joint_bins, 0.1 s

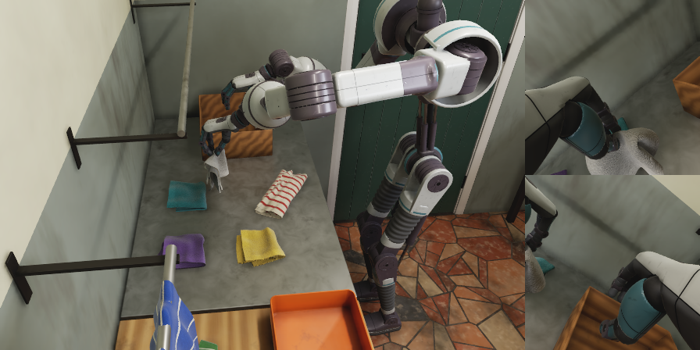R joints 14 32 -6 127 15 -71 24, 622 -283 1027, 34 0 -94, 94 0 34, 44, tips 21 26 153, 30 90 155, 6 91 154. L joints 103 23 -123 102 29 -53 101, 719 -50 982, 20 -5 -98, -95 22 -21, 2, tips 17 -43 153, 29 -63 155, 6 -66 155. Torso joints 567. Base. Camera 666 1351 1913, -7 -79 -60, -100 10 -1

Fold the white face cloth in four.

128 128 128 128 128 128 128 95 128 128 128 128 128 128 128 128 128 126 125 130 127 128 117 133 0 128 128 128 128 128 128 128 128 128 128 128 128 128
